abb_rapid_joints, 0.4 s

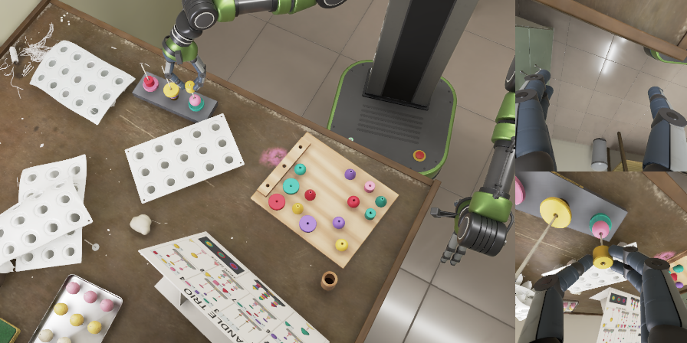R joints 54 6 99 4 -63 -157, 418 -598 141, 29 13 -95, -33 94 2, 20, tips 0 -18 145, 12 18 147, -12 19 146. L joints -5 46 30 4 -116 6, 627 163 94, 0 0 -100, -100 0 0, 126, tips 0 75 145, 12 -74 147, -12 -74 147. Torso joints 691. Camera 1074 -136 1357, -35 -16 -92, -28 96 -6
T_ROB_R: MoveAbsJ [53.9,6.2,98.7,3.6,-62.8,-156.8], vmax, fine, tool0;
T_ROB_R: g_MoveTo 19.5;
T_ROB_R: Set_thumb [0.0,-17.9,145.4];
T_ROB_R: Set_index [11.5,18.2,146.6];
T_ROB_R: Set_middle [-11.5,19.2,146.2];
T_ROB_L: MoveAbsJ [-5.3,45.8,30.1,3.9,-115.7,5.9], vmax, fine, tool0;
T_ROB_L: g_MoveTo 126.1;
T_ROB_L: Set_thumb [0.0,75.2,145.4];
T_ROB_L: Set_index [11.5,-74.1,146.5];
T_ROB_L: Set_middle [-11.5,-74.1,146.5];
Set_torso [690.8];

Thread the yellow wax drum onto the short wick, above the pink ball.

T_ROB_R: MoveAbsJ [53.9,5.5,91.8,3.8,-55.0,-157.3], vmax, fine, tool0;
T_ROB_R: g_MoveTo 4.9;
T_ROB_R: Set_thumb [0.0,-15.4,144.9];
T_ROB_R: Set_index [11.5,15.2,146.1];
T_ROB_R: Set_middle [-11.5,16.7,145.7];
